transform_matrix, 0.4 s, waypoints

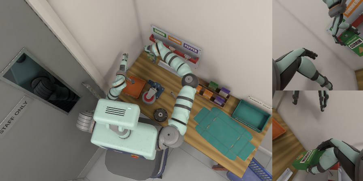R 598 11 1094, 19 -10 -98, 38 93 -2, 51, tips 13 5 105, 18 68 105, 3 68 105. L 490 150 1123, 64 9 -76, -76 -11 -65, 81, tips 13 10 103, 18 -89 104, 3 -90 105. Base. Camera -110 -254 2406, 30 21 -93, 23 -96 -15
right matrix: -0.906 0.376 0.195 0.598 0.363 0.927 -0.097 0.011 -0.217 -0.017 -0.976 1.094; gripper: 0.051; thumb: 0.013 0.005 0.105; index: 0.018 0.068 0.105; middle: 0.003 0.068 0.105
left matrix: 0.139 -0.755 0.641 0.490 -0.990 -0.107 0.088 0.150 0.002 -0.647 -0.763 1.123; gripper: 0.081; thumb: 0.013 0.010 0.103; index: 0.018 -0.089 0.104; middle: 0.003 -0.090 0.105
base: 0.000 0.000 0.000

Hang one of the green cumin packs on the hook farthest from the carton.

right matrix: -0.905 0.375 0.198 0.623 0.362 0.927 -0.099 0.001 -0.221 -0.018 -0.975 1.090; gripper: 0.037; thumb: 0.013 0.016 0.104; index: 0.018 0.061 0.105; middle: 0.003 0.064 0.104
left matrix: 0.139 -0.755 0.641 0.490 -0.990 -0.106 0.089 0.149 0.001 -0.647 -0.762 1.123; middle: 0.003 -0.089 0.105
